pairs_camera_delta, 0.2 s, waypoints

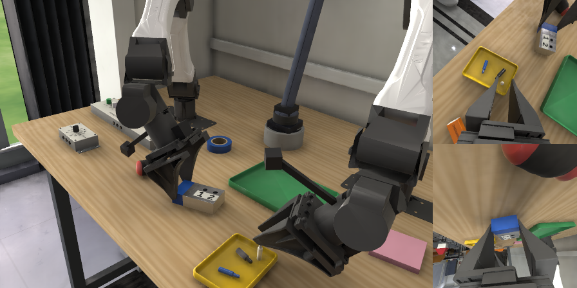R -74 86 759, 50 85 15, 45 -40 80, 50. L 71 136 587, -61 56 56, 36 -43 83, 26. Camera 445, 2 -89 -46

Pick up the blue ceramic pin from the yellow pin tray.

R: position x=+0 y=+0 z=+0 rotation rx=+0.0 ry=+0.0 rz=-0.1 grip=-5 | L: position x=-1 y=-11 z=-7 rotation rx=-2.8 ry=+1.5 rz=+2.2
